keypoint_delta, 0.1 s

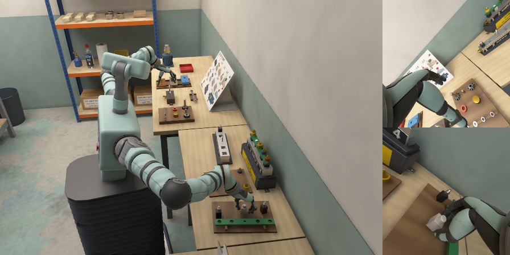R 205 957 836, 0 100 1, 96 0 -26, 33, tips 12 17 104, 18 63 106, 3 61 105. L -155 737 1594, 0 100 0, -96 0 -28, 81, tips 13 10 103, 18 -89 104, 3 -90 105. Base. Camera 1002, -1 55 83, 100 1 0

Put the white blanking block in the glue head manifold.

R500499501496501502505501499t500499500i500500500m500500500 L500500500500500500500500500 B500500500
